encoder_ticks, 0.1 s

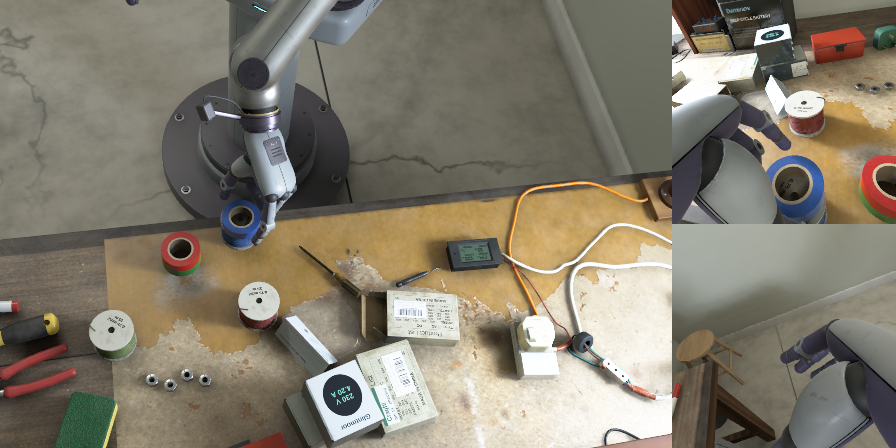R joints -44 25 103 111 -63 -8, 481 -12 264, 66 36 -66, 27 -93 -24, 106, tips 16 -12 136, 28 115 137, 5 116 138, -18 116 134. L joints 4 33 99 97 -42 -44, 573 338 74, 35 -14 -92, -29 -96 4, 46, tips 17 -3 137, 27 -98 138, 5 -33 88, -11 -28 79. Camera 1093 673 1199, -46 -16 -87, -53 84 13
1549,2337,3216,3311,1335,1952,106,16,-12,136,28,115,137,5,116,138,-18,116,134,2090,2426,3169,3150,1571,1547,46,17,-3,137,27,-98,138,5,-33,88,-11,-28,79

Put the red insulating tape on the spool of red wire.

1549,2337,3216,3311,1335,1952,106,16,-12,136,28,115,137,5,116,138,-18,116,134,2088,2410,3153,3185,1580,1482,54,17,3,137,28,-103,138,5,-36,97,-11,-30,87
